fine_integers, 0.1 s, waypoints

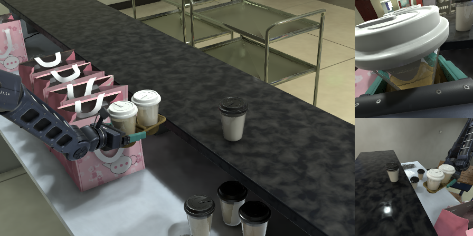R 222 752 1096, 49 84 -25, 86 -50 0, 97. Camera 698 -558 1884, -21 85 -48, 98 21 -5
22230,75200,109638,-18192,-10452,-14031,9695

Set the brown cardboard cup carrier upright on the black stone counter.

27250,78857,112097,-18320,-10041,-14308,8722
